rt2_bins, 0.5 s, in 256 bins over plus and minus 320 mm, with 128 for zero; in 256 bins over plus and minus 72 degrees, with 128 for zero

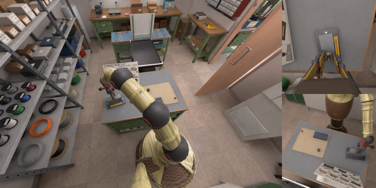R 633 365 128, 0 0 -100, -100 -2 0, 30. Base. Camera 50 183 1027, 52 -12 -85, -22 -98 1

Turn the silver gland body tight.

0 128 128 128 128 128 55 226 128 128 128
